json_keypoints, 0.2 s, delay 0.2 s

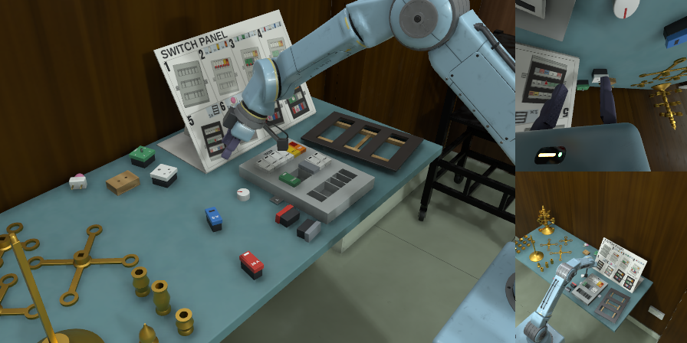R 714 146 911, 34 38 -86, -72 70 2, 53. Camera 52 750 1475, 57 -60 -57, -73 -69 0
{"arm": {"points": [672.8, 100.7, 1014.1, 740.2, 120.4, 910.2, 688.2, 171.1, 911.5]}}

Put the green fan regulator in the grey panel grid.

{"arm": {"points": [731.9, 198.4, 1004.6, 794.6, 191.1, 896.3, 760.9, 255.4, 896.8]}}
